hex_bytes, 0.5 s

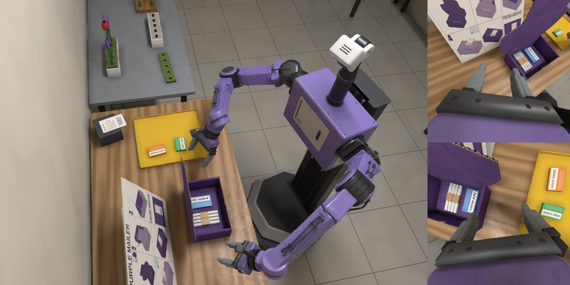R -4 1335 833, -38 87 -31, -58 3 81, 94. L 103 1256 390, -65 67 36, 48 0 88, 54. Base. Camera 2274, 4 83 56, 100 -5 0

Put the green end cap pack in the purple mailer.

5F8C9A8D9629A319F10008008008008008008006CF800800800
